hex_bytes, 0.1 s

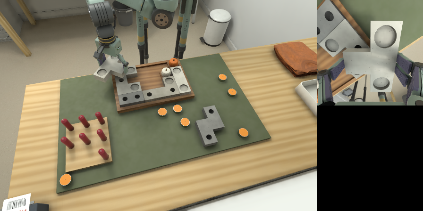R -182 592 566, -1 100 0, -92 -1 40, 107. Base. Camera 701, 2 85 53, 100 -3 0

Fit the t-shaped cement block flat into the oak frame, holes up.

72A7458297F980298235C800800800
